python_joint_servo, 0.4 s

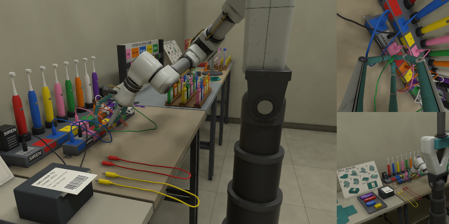R joints 44 46 -90 123 3 -78 149, 535 -120 51, 64 0 -76, 37 -87 32, 11, tips 0 -13 199, 9 5 198, -10 8 199. Torso joints 432. Base. Camera 45 644 391, 28 -91 -31, -96 -29 -1
arm.servo_j([0.760, 0.798, -1.567, 2.154, 0.054, -1.363, 2.609])
arm.gripper.move(0.011)
arm.move_thumb(0.000, -0.013, 0.199)
arm.move_index(0.009, 0.005, 0.198)
arm.move_middle(-0.010, 0.008, 0.199)
torso.move(0.432)
base.move(0.000, 0.000, 0.000)

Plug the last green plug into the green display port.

arm.servo_j([0.688, 0.799, -1.596, 2.117, -0.160, -1.332, 2.680])
arm.gripper.move(0.022)
arm.move_thumb(0.000, -0.016, 0.199)
arm.move_index(0.015, 0.009, 0.200)
arm.move_middle(-0.015, 0.008, 0.199)
